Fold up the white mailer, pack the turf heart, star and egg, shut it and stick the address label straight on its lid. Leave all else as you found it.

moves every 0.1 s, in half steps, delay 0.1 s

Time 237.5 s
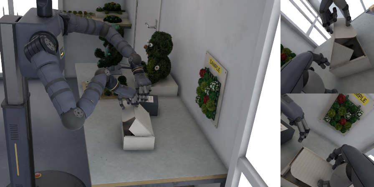C527 R504716644518598509598481510030t515517624i515580625m506544573r490540565l479539559e449689560 L521726684512597477468526591062t515492624i524414625m506414625r490459566l479460559e461665777

R500504498500500500500t500506499i501492499m500500497r500500497l500500498 L577506488501532494500t500502500
Ri501494499m500500497r500500497l500500498 L561520458501524494500m500499500
Rt500502500i500496500m500500497r500501498l500501498 L541532432501516496500
Rt499500500i500498500m500500499 L521540418
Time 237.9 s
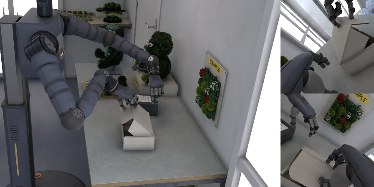C527 R504717643518598509598481510023t515522624i515576625m506544569r490540561l479539556e449689559 L537728680510596474490526596066t515494624i524412625m506412625r490459566l479460559e470672760

Rt500499500i500499500r500501500l500500501 L510540412
Rm500500502r500500501 L506540413e516514421
Rt500499500r500500502l500499502 L505538417e512510422
Rt500499500i500499500m500500503 L496532431
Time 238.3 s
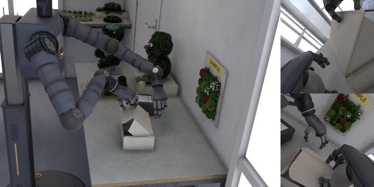C527 R504717643518598509598481510023t515521624i515576625m506544568r490541561l478540555e449689559 L540737661509596475494526596067t515494624i524412625m506412625r490459566l479460559e475677741

Rr500500502l501500502 L484528446
Rt500499500i500500501m500500502 L479522461
L480518474
Rm500500501r500500501 L489508488
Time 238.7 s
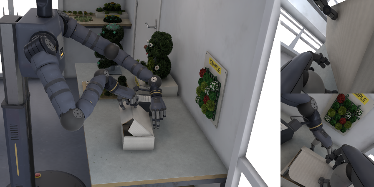C527 R504717643518598509598481510024t515521624i515576625m506544571r490540563l479539557e449689559 L538743649510596475493526596067t515494624i524412625m506412625r490459566l479460559e475680730

Rt500501500i500498499 L495502495
hold
Rm500500501 Li500499500
Rl500500501
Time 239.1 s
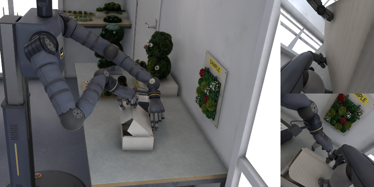C527 R504717643518598509598481510025t515520624i515576625m506544572r491540564l479540558e449689559 L537744647510596475493526596067t515494624i524412625m506412625r490459566l479460559e474681730

R496504499500500498500
R487514497500502492500
R478526494501502485500
R476530495501502484500
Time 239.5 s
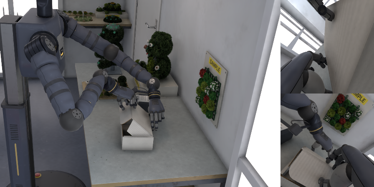C527 R503718643521597509597479509024t516520624i515576625m506544573r490540564l479540559e447690559 L536744647510596475493526596067t515494624i523412625m506412625r490459566l479460559e474681730

R482528494502502481500
R495526497504500479500
R510520500502500479500
R523510501501500485500e496502501
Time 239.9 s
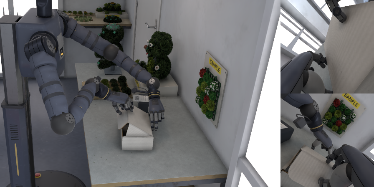C527 R500724642534593510593465508025t516520624i515576625m506544573r490540564l479540559e439693557 L536744647510596475493526596067t515494624i523411625m506412625r490459566l479460559e474681730

R529504502500500492500e509498504 Li501501500
R531504502499500494500e511500506
R527512502501500494500t499493500i500505500m500500501r500500502l500499501
R513528501501500487500t499493500
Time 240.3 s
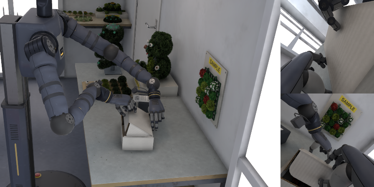C527 R505725643541590511590458508025t516519624i515575625m506544573r490540564l479540559e440694557 L537744647510596475493526596067t515494624i523412625m506412625r490459566l479460559e474681730

R496538499501500487500t499494500m500500502l500500501
R483530497499500504500m500500501
R479516496499500523500
R483508497497500533500t500502500
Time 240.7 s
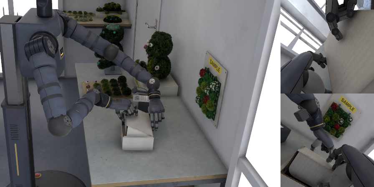C527 R505731643544589511589455508037t515509624i515580625m506544575r491540566l479539560e437696558 L537744647510596475493526596067t515494624i523412625m506412625r490459566l479460559e475681730

R490508500495500536500t500504500
R494510501498500537500e534484507
R496514501498500537500t500502500i500496500e534482507
R498520500497500535500
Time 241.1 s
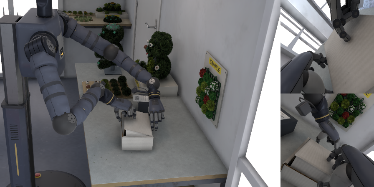C527 R502733642520598509598479508036t515512624i515583625m506544575r491540566l479539560e442693559 L536744647510596475493526596067t515494624i524412625m506412625r490459566l479460559e474681730

R498520498496500529500i500495500
R498512500497500517500 Li499500500
Ri500496500
Ri500496501
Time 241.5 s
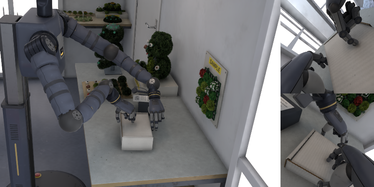C527 R501736642500600507600500509034t515513624i515581625m506544575r491540566l479539560e447692561 L536744647510596475493526596067t515494624i524412625m506412625r490459566l479460559e474681730

Ri501496501
R498498500 L500496502
R498480498i501496500 L506482507
R500460500 L511468514500502500500
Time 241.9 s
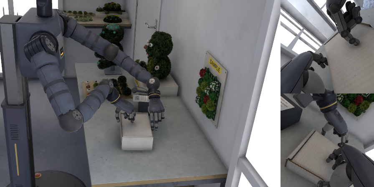C527 R500736642499600506600500509033t515513624i515578626m506544574r491540566l479539560e447692561 L536743647510596475493526596067t515494624i523412625m506412625r490459566l479460559e474681730

R500452500i500501499 L514456519
R498458500i499503499 L514452519
R500476500 L512456518500502500500
Ri500502500 L509466514
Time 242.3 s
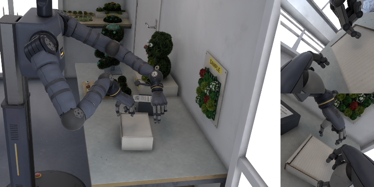C527 R500726642499600507600500508033t515513624i515579625m506544574r491540566l479539560e449689560 L539734651510596475494526596067t515494624i523412625m506412625r490459566l479460559e476676734

L505484505
L502496500
L500500500
hold
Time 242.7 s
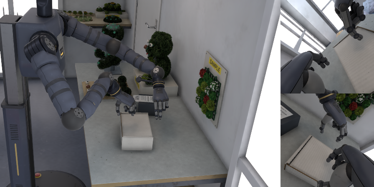C527 R501726642499600507600500509034t515513624i515580625m506544574r491540566l479539560e450689560 L540730652510596475495526596067t515494624i523412625m506412625r490459566l479460559e477674735

hold
hold
hold
L500502500
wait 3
Lt500501500i500498500m500502499
Lt500506501i498493501m499517494
Lt500512500i494487500m499535478
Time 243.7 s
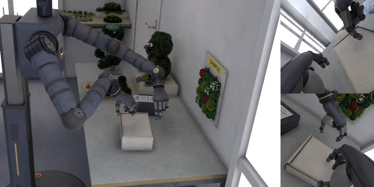C527 R501726642499600507600500509034t515513624i515580625m506544574r491540566l479539560e450689560 L541731652510596475495526596067t515494624i523412625m506412625r490459566l479460559e477674735

Lt500515499i493486499m499538461
Lt500512498i494490497m500526461
Li498495498m500509474
Li498498499m501503491
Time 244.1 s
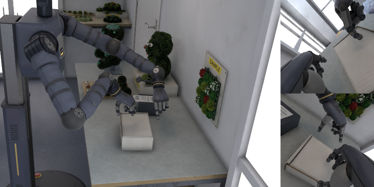C527 R501726642499600507600500509034t515513624i515580625m506544574r491540566l479539560e450689560 L541731652510596475495526596069t515510624i517397625m505454588r490459566l479460559e477674735

Li499497499m501501494
hold
hold
hold
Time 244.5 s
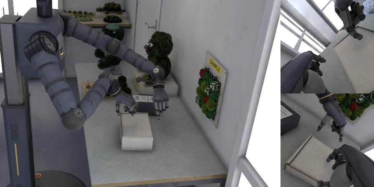C527 R501726642499600507600500509034t515513624i515580625m506544574r491540566l479539560e450689560 L541731652510596475495526596071t515512623i515396624m506456576r490459566l479460559e477674735

hold
hold
R507498486500484500500t500501500i500499500 L486496521495490495500t500490501i500505501e489500555
R516496470500468498500 L472492543487480488500t500486502i500511502e473506604
R519494465500464498500t500506500i500495500m500500499r500500499l500500499 L463490555483474487500t500485501i500512501
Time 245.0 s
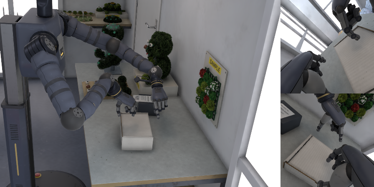C527 R502726640499600506599500517033t515513624i515580625m506544574r491540566l479539560e449688559 L539730655514595473491528595065t515507624i515398625m506456575r490459566l479460559e476674740

R519494465500464498500t500503500i500498500m501500500r499500500 L458490554483472487500t500487500i500513500
R521496463500464498500t500505500i500495500m500500499 L460492552483472487500t500489500i500511500
R519496463500464498500t500499500i500501500m500500501 L462494543484472491500t500487500i500512500
R516498470500470498500t500504500i500496500m500500499r500500499 L465494526485478495500t500487500i500512500e455520548
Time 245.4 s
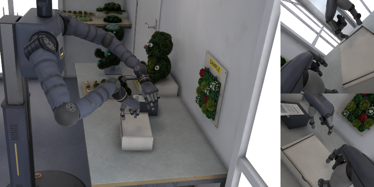C527 R506725632499600505590499543027t515518624i515576625m506544574r490540566l478539559e446678549 L531728667530589466474542587040t515490624i515414625m506456575r490459566l479460559e467675763

R513498477498478500500t500499500i500501500m500500501r501500500 L476494521489482496500t500489500i500512500e431574529
R510498479498480500500 L483500528493480497500t501500500i500502500m500500499e428580517
R511498477500476500500t500499500i500501500r500500501l500500501 L482498530491478498500t500502500i500502500
R516498470500470498500 L476498530489474496500t500498500i500505500
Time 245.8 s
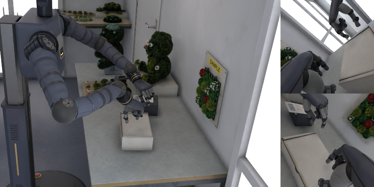C527 R509725627498600504580499560027t515517624i515576625m506544575r491540566l478539559e444672545 L526727672538585464463550579026t515481625i515424626m506456574r490459566l479460559e454684771

R517496466500466498500t500502500i500498500m500500499 L472498533487470497500i500505500
R519496463500464498500t500508499i500493499m500500498r500500498l501500499 L470498533487466497500t500495500i500504500
R519496465498464498500t500501500i500499500m500500499r500500499l501500500 L472498533487466499500t500495499i500505499
R519496465498464498500t500507499i500494499m500500499r500500499l501500499 L472500533487466499500t500498500i500501500
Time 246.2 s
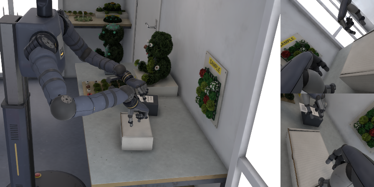C527 R513724619499600503563499578021t515521624i515572625m506544573r490540565l479539559e444667543 L520726679547581465447558563020t515478625i515429626m506457574r490459566l479460559e433702770

R519496465500462498500t500500501i500500501m500500501r500500501l500500501 L472500533489466498500
R519498465500462498500t500505500i500495500m500500499r500500499l500500499 L472498533489466498500
R517498466498462498500t500499500i500501500m500500501r500500501l500500501 L472496531487468499500
R519496463498464498500t500498500i500501500 L471498529487468499500
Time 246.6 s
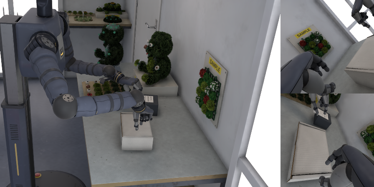C527 R517723611499600502538499592017t515524624i515570625m506544573r490540565l479539559e446667543 L514725687556578471435563542018t515476625i515430626m506457574r490459566l479460559e410714760

R517496472498470498500r500500501 L476500523491474498500e428520442
R507498486 L488500513496486499500e476502493
R502500498500496500500e504494499 L498500502e513488534
Le528482547
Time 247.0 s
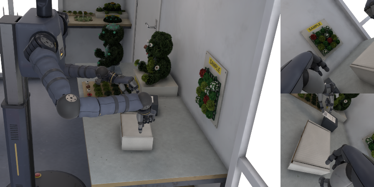C527 R520723606500600501522499598021t515522624i515572625m506544574r490540566l479539560e449667545 L510725692561576476430566527018t515476625i515430626m506457574r490459566l479460559e396718751

Le531480549
Le533478548
Le535476548
Le539472547
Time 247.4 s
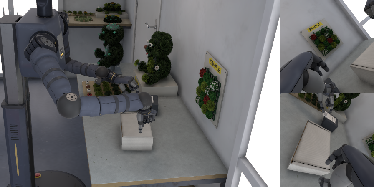C527 R520723607500600501522499598021t515522624i515572625m506544574r490540566l479539560e449666545 L510725691561576476430566528018t515476625i515430626m506457574r490459566l479460559e403714761

R502500498500498500500t500501500 L498500502498498500500e531474540
R509500484498484500500t500505499i500496499m500500499r500500499l500500499 L489500515494486499500e489496506
R513498473498474498500t500501500i499500500m500500501r500500499 L476498523489474498500e443518471
R508496480500480498500t500504500i500496500m500500499 L469496529487468499500
